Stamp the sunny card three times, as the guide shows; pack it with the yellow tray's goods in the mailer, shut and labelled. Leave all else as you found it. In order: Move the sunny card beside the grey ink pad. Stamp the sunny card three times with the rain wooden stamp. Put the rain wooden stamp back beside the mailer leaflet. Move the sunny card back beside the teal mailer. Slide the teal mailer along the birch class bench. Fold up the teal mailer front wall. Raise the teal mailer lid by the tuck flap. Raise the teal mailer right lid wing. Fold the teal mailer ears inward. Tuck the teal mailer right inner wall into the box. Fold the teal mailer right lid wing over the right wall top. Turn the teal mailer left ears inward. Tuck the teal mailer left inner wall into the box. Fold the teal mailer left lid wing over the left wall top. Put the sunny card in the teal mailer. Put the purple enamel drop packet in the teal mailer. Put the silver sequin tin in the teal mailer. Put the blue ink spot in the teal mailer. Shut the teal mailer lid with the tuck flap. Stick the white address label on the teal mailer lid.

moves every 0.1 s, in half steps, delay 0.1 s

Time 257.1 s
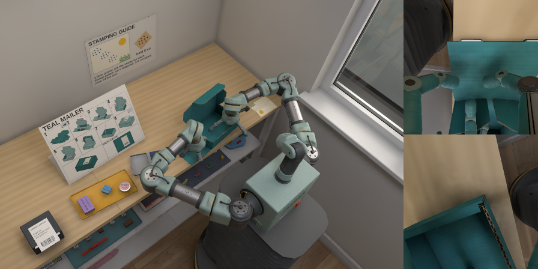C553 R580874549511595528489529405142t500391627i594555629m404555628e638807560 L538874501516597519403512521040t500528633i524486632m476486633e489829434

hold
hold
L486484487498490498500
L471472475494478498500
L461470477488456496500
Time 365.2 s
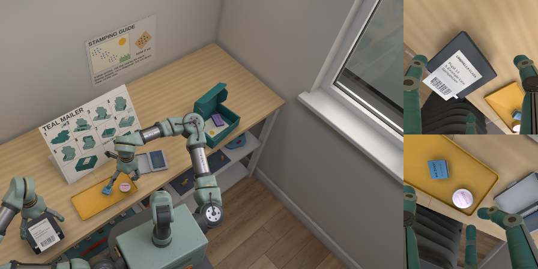C553 R461856452500600499578500562076t500404641i518510647m482511646e526798481 L384848396501600500449500586142t500582647i571459647m429459647e365806330

Rt500504501
Rt500505502
Rt500506502
Rt500507502
Rt500506501
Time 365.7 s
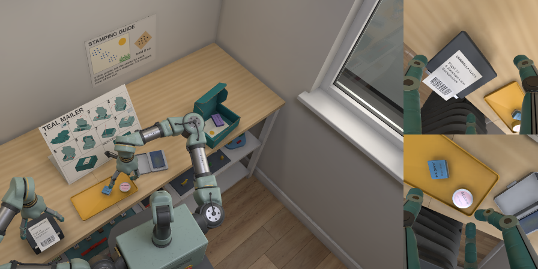C553 R461856452500600499578500562063t500414645i513508647m486508646e526798481 L384848396501600500449500586142t500582647i571459647m429459647e365806330

Rt500507501
Rt500508501
Rt500509501
Rt500509501
Rt500509500
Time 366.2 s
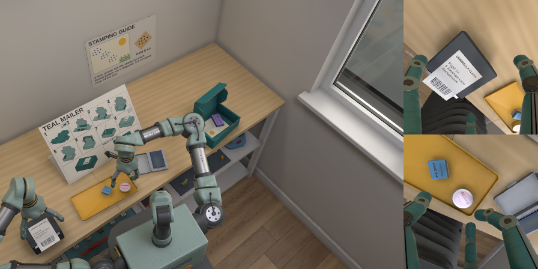C553 R461856452500600499578500562055t500426647i513508647m486508646e526798481 L384848396501600500449500586142t500582647i571459647m429459647e365806330

Rt500507500
hold
hold
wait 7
R504540502
R506578504e495560518
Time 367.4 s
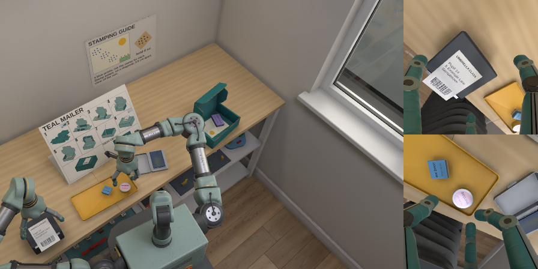C553 R461856452500600499578500562048t500435647i513508647m486508646e526799481 L384848396501600500449500586142t500582647i571459647m429459647e365806330

R506596504
R504574502
R500548496
R498528492
R496514492
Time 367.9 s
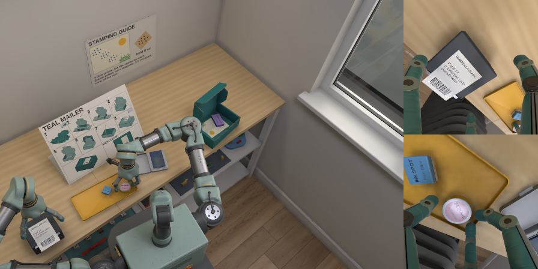C553 R461873452500600499578500562048t500435647i513508647m486508646e524810484 L384848396501600500449500586142t500582647i571459647m429459647e365806330

hold
hold
hold
hold
Rt500517501
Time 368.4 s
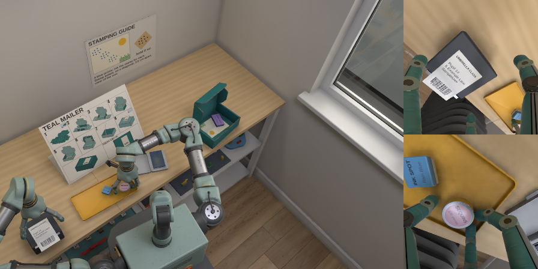C553 R461874452500600499578500562048t500435647i513508647m486508646e524810484 L384848396501600500449500586142t500582647i571459647m429459647e365806330

hold
Rt500517500
Rt500516498
Rt500517498i500498500m501498500
Rt500517498i500496500m501496500
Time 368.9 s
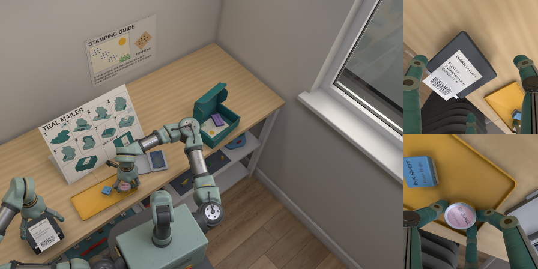C553 R461874452500600499578500562039t500452647i513510647m486510647e524810484 L384848396501600500449500586142t500582647i571459647m429459647e365806330

Rt500517497i500492499m502492499
Rt500517497i499490498m503489498
Ri497489497m505488496
Ri496489496
hold
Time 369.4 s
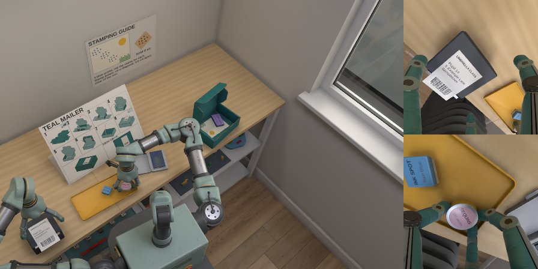C553 R461874452500600499578500562039t500455647i514511648m486512648e524810484 L384848396501600500449500586142t500582647i571459647m429459647e365806330

hold
hold
R506454500502502500500
R510408502502508500500
R520370503502518502500
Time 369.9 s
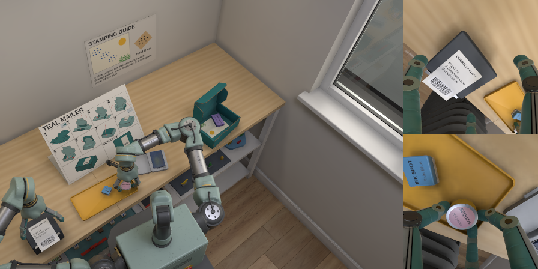C553 R461871452500600500579500562039t500454647i514511648m486511648e524809484 L384848396501600500449500586142t500582647i571459647m429459647e365806330

R534366503500528502500
R544368506500536502500
R550370508500542502500
R550372508500544502500
R552374508502546502500
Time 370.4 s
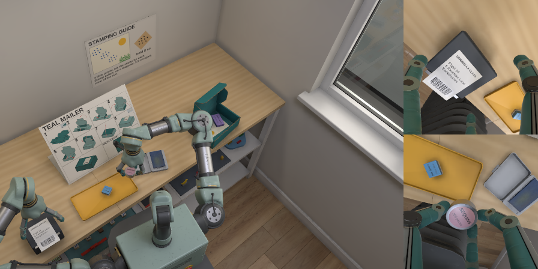C553 R468842454499600501591501542039t500454647i514511648m486511648e533792480 L384848396501600500449500586142t500582647i571459647m429459647e365806330

R552374508502544502500
R554374508502546502500
R554374510500546502500
R559378514500548502500
R569388524500550504500
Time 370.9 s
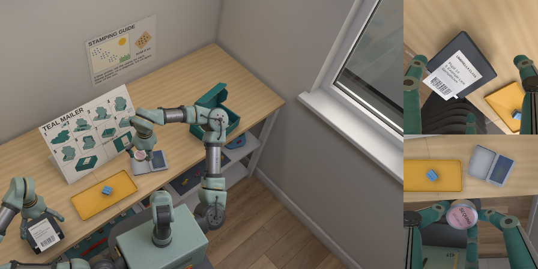C553 R479815456497600502600503508038t500454647i514511648m486511648e546777472 L384848396501600500449500586142t500582647i571459647m429459647e365806330

R581402537500552504500
R594424553500552504500
R602446566500552502500
R607470574500550502500
R607486580500548502500
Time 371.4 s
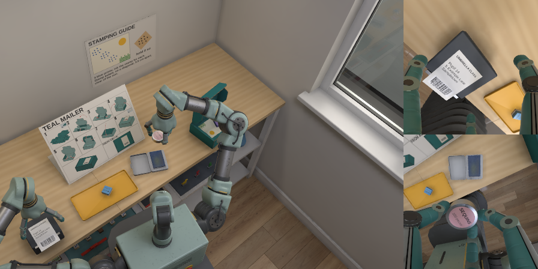C553 R498797466495600503595505469038t500454647i514511648m486511648e563768464 L384848396501600500449500586142t500582647i571459647m429459647e365806330

R607496582500546504500
R607498584500546504500
R607498582500544504500
R607498582500544502500
R605500582500544502500
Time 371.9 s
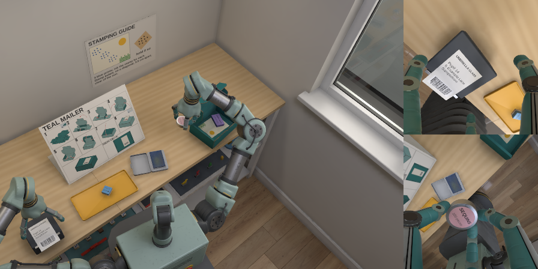C553 R523796487493600504576508436039t500454647i514511648m486511648e583772459 L384848396501600500449500586142t500582647i571459647m429459647e365806330

R603506584500546502500
R599520585500550504500
R593538583500552504500
R581562579500552504500
R569582576500550504500
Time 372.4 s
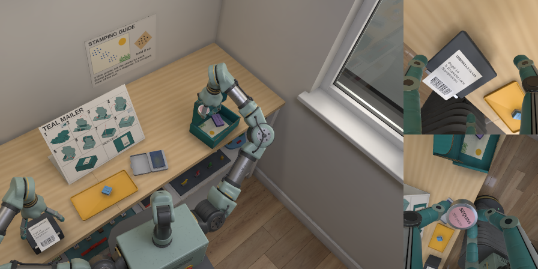C553 R542801504492600506551509414039t500454647i514511648m486511648e590777458 L384848396501600500449500586142t500582647i571459647m429459647e365806330

R552598568500548504500
R540608561498548504500
R532612557498546504500
R530614555498546506500
R530614555500546506500
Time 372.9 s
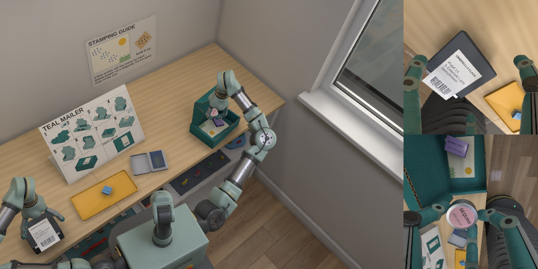C553 R552823519491599507517509402039t500454647i514511648m486511648e597792464 L384848396501600500449500586142t500582647i571459647m429459647e365806330

R530616553500546506500
R530616553498544506500
R528608551498542506500
R519574535498530504500
R511536516
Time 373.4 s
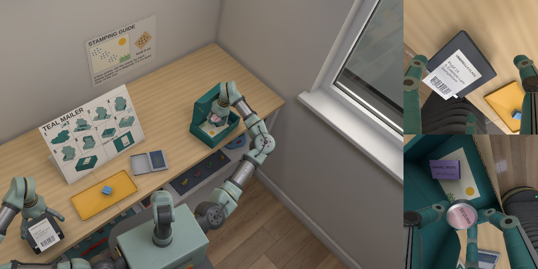C553 R559850532490599509481507402039t500454647i514511648m486511648e600809468 L384848396500600500449500586142t500582647i571459647m429459647e365806330

hold
R500496496502500500500
hold
R498500500
R490522508500498500500
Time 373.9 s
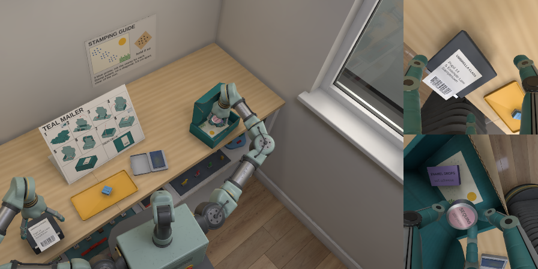C553 R559851533490599509479507402039t500454647i514511648m486511648e601810468 L384848396500600500449500586142t500582647i571459647m429459647e365806330

R483546515500496500500
R477558519
R479558517
R484550513
R492546504
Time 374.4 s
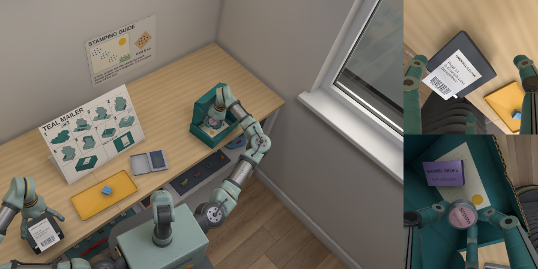C553 R555862536490599509481507402039t500454647i514511648m486511648e598813471 L384848396501600500449500586142t500582647i571459647m429459647e365806330

R496544500
R500542498
R500536498
R500524498
R500512496
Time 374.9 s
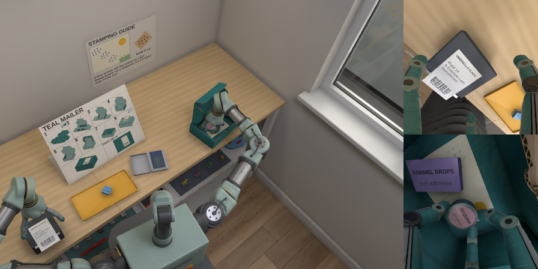C553 R554872537490599509481507402039t500454647i514511648m486511648e598818472 L384848396500600500449500586142t500582647i571459647m429459647e365806330

hold
hold
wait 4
R498496496
hold
hold
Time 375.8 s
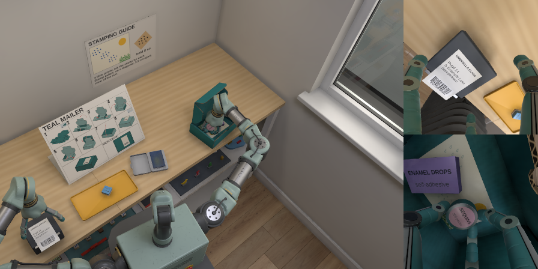C553 R554873536490599509481507402039t500454647i514511648m486511648e599818471 L384848396501600500449500586142t500582647i571459647m429459647e365806330

hold
Rt500492500i502501500m498501500
Rt500486499i504502500m496502500
Rt500486499i505503500m495503500
Rt500486499i503502500m496502500
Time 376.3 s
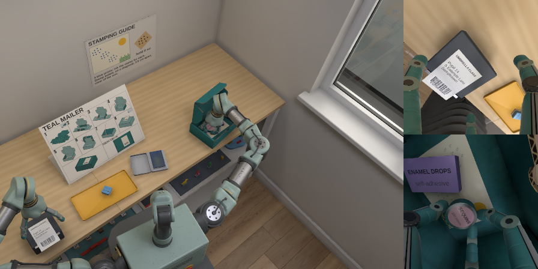C553 R554873536490599509481507402044t500449647i516511647m485512648e599818471 L384848396501600500449500586142t500582647i571459647m429459647e365806330

Ri501499500m499499500
Rt500497500i499498499m500498499
Rt500501500i499498499m500497499
Rt500502500
Rt500502500
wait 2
R500478496
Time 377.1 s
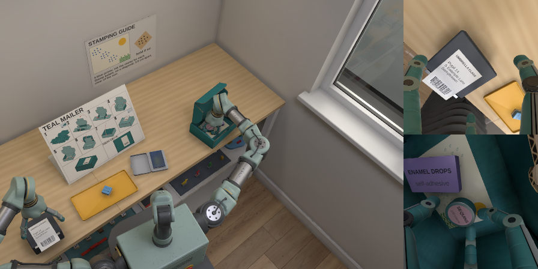C553 R554873536490599509481507402054t500438646i518511647m482510647e599818471 L384848396501600500449500586142t500582647i571459647m429459647e365806330

R500458492
R502434490
R506422488
R521410479
R529400467500498500500
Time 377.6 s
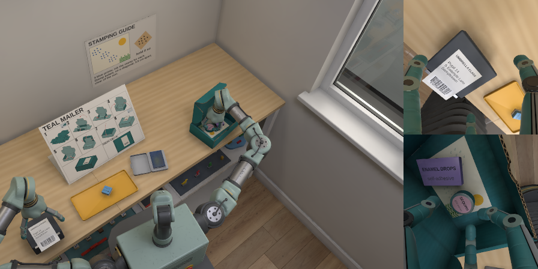C553 R554862535489599509481507402053t500438646i518511647m482510647e599815471 L384848396501600500449500586142t500582647i571459647m429459647e365806330

R516392453500490498500
R492386444500482498500
R470384439500476496500
R462382439500476496500
R462382439500474494500
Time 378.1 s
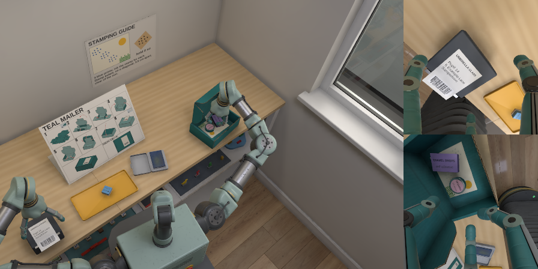C553 R555839525490599509491508401053t500438646i518511647m482510647e601807467 L384848396500600500449500586142t500582647i571459647m429459647e365806330

R464382437500474496500
R464382437500474496500
R462384437500474496500
R456388436500474496500
R447396430500474496500
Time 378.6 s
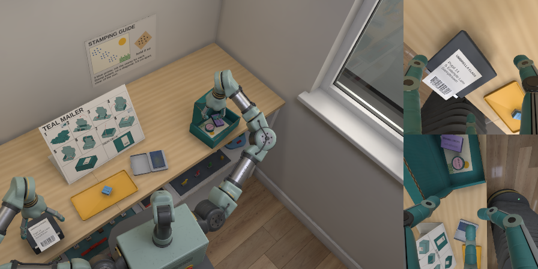C553 R546811510492599507513508401053t500438646i518511647m482510647e595788463 L384848396500600500449500586142t500582647i571459647m429459647e365806330

R433412424500472496500
R421430419500472496500
R409452417500472496500
R401470415500472496500
R397486418500474496500
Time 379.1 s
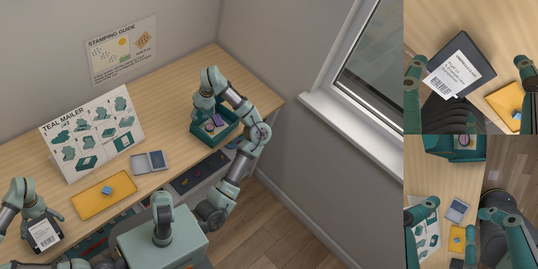C553 R531797495493600506531508405053t500438646i518511647m482510647e587777460 L384848396501600500449500586142t500582647i571459647m429459647e365806330

R395494418500474498500e436478514
R395496418500474498500e432478514
R395498418498474498500
R395498418498474498500
R395498418498476498500
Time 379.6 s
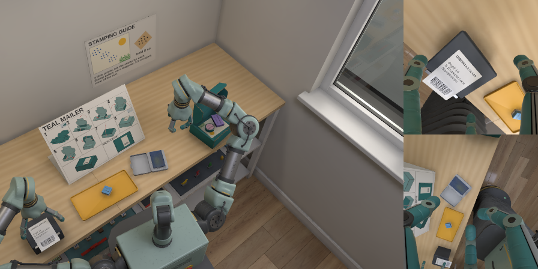C553 R507796477495600505550507413053t500438646i518511647m482510647e574771463 L384848396501600500449500586142t500582647i571459647m429459647e365806330

R395498420500476498500
R395498420500474498500
R395506420498474500500
R395514422498472500500
R397536430498472498500
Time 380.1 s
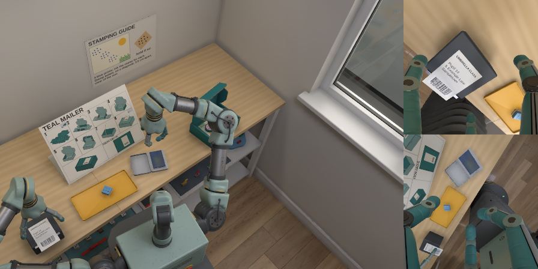C553 R484797459496600504565505425053t500438646i518511647m482510647e553767464 L384848396501600500449500586142t500582647i571459647m429459647e365806330

R402554441498470498500
R412578453498472498500
R423594465498472500500
R433608476498474500500
R439614482498474498500
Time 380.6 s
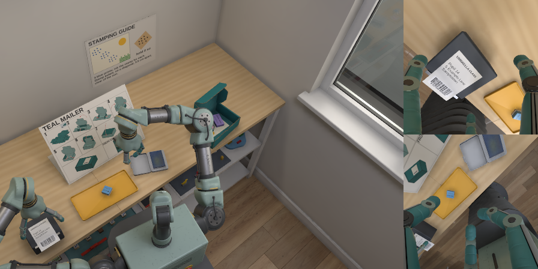C553 R463812448498600502580503440053t500438646i518511647m482510647e531772467 L384848396501600500449500586142t500582647i571459647m429459647e365806330

R443616486498474498500e429580531
R443616486500474498500
R443616486500474500500
R441616486500474500500
R443618486498474500500
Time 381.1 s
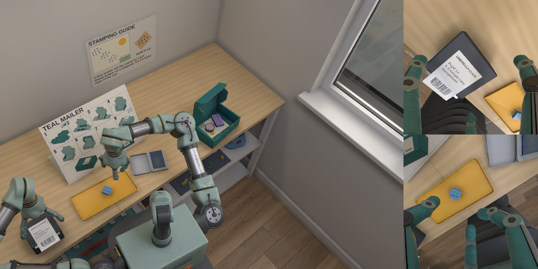C553 R450838444499600501590501457053t500438646i518511647m482510647e515788473 L384848396501600500449500586142t500582647i571459647m429459647e365806330

R447610486498476500500
R464576489498484500500
R484536495
hold
R504498500
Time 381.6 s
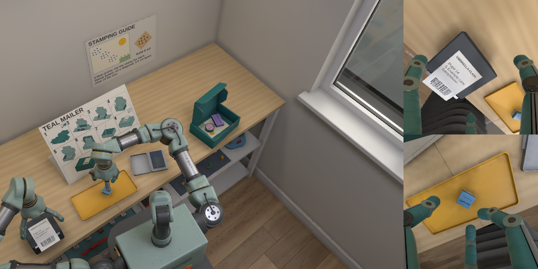C553 R441856442500600500595500470053t500438646i518511647m482510647e504801473 L384848396501600500449500586142t500582647i571459647m429459647e365806330

hold
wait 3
R504496500
hold
hold
R504498500t500510500i496497500m505497500
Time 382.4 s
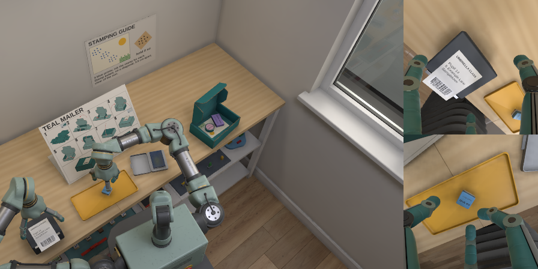C553 R441856442500600500595500470053t500438646i518511647m482510647e505801474 L384848396501600500449500586142t500582647i571459647m429459647e365806330

hold
hold
hold
hold
hold
hold
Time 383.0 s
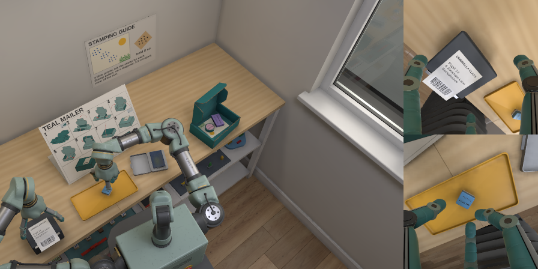C553 R441856442500600500595500470040t500448646i514508647m487507647e505801474 L384848396501600500449500586142t500582647i571459647m429459647e365806330

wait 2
R506540498
R510578498
R512594498
R508574500
R500546500
R494528502
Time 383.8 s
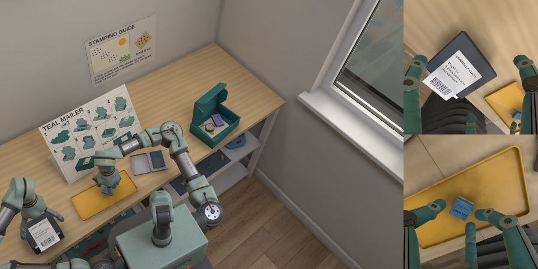C553 R442869442500600500595500470040t500448646i514508647m487507647e505810476 L384848396501600500449500586142t500582647i571459647m429459647e365806330

R494514500
hold
hold
hold
hold
Rt500512501
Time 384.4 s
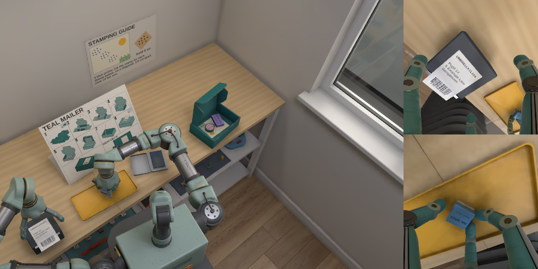C553 R441874442500600500595500470040t500448646i514508647m487507647e504813476 L384848396501600500449500586142t500582647i571459647m429459647e365806330

Rt500509502
Rt500509501
Rt500509501
Rt500510500
Rt500510500
